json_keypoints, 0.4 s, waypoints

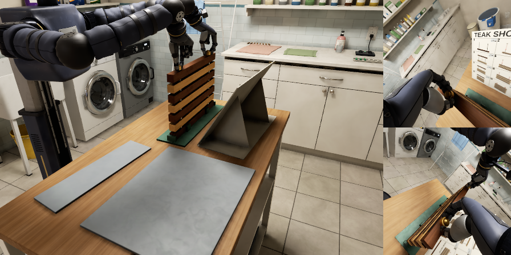R 566 -59 294, 0 0 -100, 1 100 0, 18, tips 14 30 124, 24 63 125, 7 62 125, -10 40 62, -21 39 55. L 646 209 294, 0 0 -100, -72 -69 0, 18, tips 15 -30 124, 23 -63 125, 6 -63 124, -10 -40 60, -21 -40 55. Base. Camera 788 -1030 550, -16 87 -46, 99 17 -1
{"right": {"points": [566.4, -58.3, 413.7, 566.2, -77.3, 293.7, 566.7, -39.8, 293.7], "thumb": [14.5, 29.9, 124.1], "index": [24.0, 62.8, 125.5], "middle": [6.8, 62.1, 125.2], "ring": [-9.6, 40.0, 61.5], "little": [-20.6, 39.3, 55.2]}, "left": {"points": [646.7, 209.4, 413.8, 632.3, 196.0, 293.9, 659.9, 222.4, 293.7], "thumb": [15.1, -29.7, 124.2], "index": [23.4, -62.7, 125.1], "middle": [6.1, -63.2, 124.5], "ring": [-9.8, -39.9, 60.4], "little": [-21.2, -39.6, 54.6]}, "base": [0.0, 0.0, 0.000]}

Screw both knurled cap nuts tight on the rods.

{"right": {"points": [566.2, -58.0, 413.6, 557.7, -67.3, 293.7, 573.7, -49.7, 293.6], "thumb": [16.8, 43.0, 120.9], "index": [22.8, 55.5, 123.5], "middle": [6.3, 55.5, 122.7], "ring": [-9.5, 40.9, 56.9], "little": [-21.0, 40.4, 52.0]}, "left": {"points": [644.9, 209.5, 414.5, 633.1, 209.4, 294.5, 656.7, 210.0, 294.5], "thumb": [16.0, -44.8, 120.3], "index": [22.5, -56.8, 123.4], "middle": [6.1, -59.0, 123.0], "ring": [-9.8, -40.9, 57.4], "little": [-21.2, -40.6, 52.6]}, "base": [0.0, 0.0, -0.001]}
